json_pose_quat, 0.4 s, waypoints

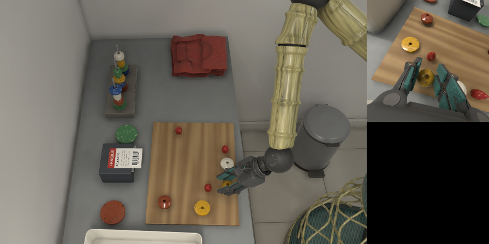R 649 64 59, 60 11 -79, 19 -98 1, 38. Base. Camera 688 596 1234, 10 -54 -84, -98 -18 -1
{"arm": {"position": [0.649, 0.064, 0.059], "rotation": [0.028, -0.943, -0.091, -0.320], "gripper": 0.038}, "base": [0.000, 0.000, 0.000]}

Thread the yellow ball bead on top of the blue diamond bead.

{"arm": {"position": [0.698, 0.036, 0.127], "rotation": [0.025, -0.943, -0.080, -0.321], "gripper": 0.032}}
